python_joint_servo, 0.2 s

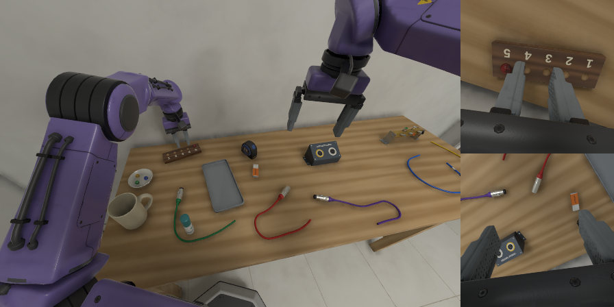R joints 144 24 62 82 97 119 -172, 477 -107 314, 0 0 -100, 0 100 0, 94. L joints 130 1 -14 69 36 -77 38, 601 322 72, -4 -7 -100, -55 84 -3, 30. Torso joints 634. Base. Camera 129 16 551, 68 15 -72, 21 -98 0
right.servo_j([2.513, 0.420, 1.080, 1.437, 1.694, 2.075, -2.999])
right.gripper.move(0.094)
left.servo_j([2.269, 0.024, -0.242, 1.212, 0.628, -1.336, 0.663])
left.gripper.move(0.030)
torso.move(0.634)
base.move(0.000, 0.000, 0.000)

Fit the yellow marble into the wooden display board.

left.servo_j([2.360, 0.152, -0.297, 1.338, 0.673, -1.438, 0.711])
